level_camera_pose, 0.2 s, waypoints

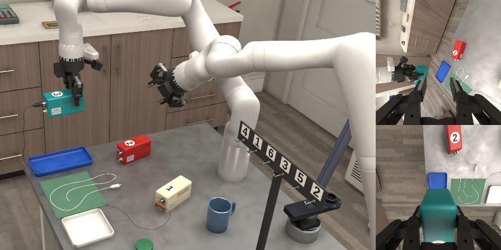R -297 740 1369, 1 100 0, 50 -1 -86, 49. L -23 629 1239, -48 65 59, 60 74 -32, 47. Camera 994, 5 51 86, 100 -10 0
R426685592501600500550499414049 L494657560452565559560574468047

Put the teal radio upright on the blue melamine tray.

R424697592500600499550500413040
